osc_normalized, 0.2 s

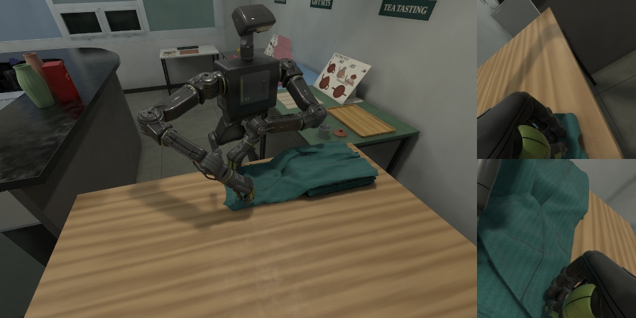R 470 -263 835, 0 0 -100, 39 92 0, 2, tips 15 39 124, 21 55 126, 4 56 125, -12 56 122, -28 58 109. L 297 -210 835, 1 1 -100, 4 100 1, 3, tips 15 -38 124, 21 -56 125, 4 -56 125, -12 -56 122, -28 -59 109. Base. Camera 979 -520 1488, -70 33 -63, 45 89 -3

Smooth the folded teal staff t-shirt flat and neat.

[0.000, -0.002, -0.057, 0.000, 0.000, 0.000, 0.95, 0.000, 0.000, 0.000, 0.000, 0.000, 0.000, 0.000, 0.000, 0.000, 0.000, 0.000, 0.000, 0.000, 0.000, 0.000, -0.001, -0.002, -0.062, 0.000, 0.000, 0.000, 0.94, 0.000, 0.000, 0.000, 0.000, 0.000, 0.000, 0.000, 0.000, 0.000, 0.000, 0.000, 0.000, 0.000, 0.000, 0.000, 0.000, 0.000, 0.000]
